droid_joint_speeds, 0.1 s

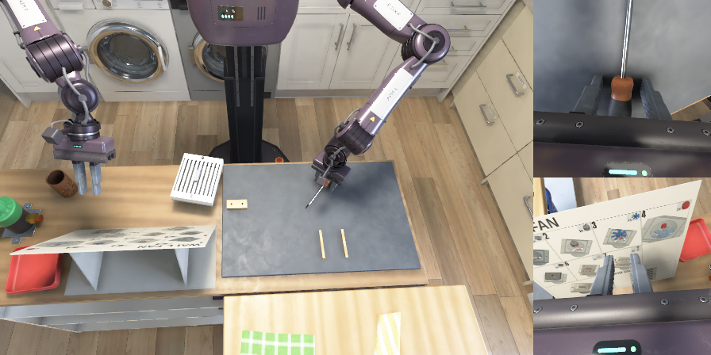R joints 108 79 -109 116 -57 -25 -51, 552 -361 315, 63 -9 -77, -14 -99 0, 20. L joints 60 54 -95 97 -61 -20 -92, 402 256 26, 0 -1 -100, -65 -76 0, 48. Torso joints 897. Base. Camera 916 -11 1000, -48 6 -87, 6 100 4

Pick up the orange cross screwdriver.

[-0.01, 0.00, -0.01, 0.02, 0.01, -0.05, -0.01, 0.82, 0.01, -0.02, 0.00, -0.02, -0.02, 0.01, 0.00, 0.57, -0.001, 0.000, 0.000, 0.00]
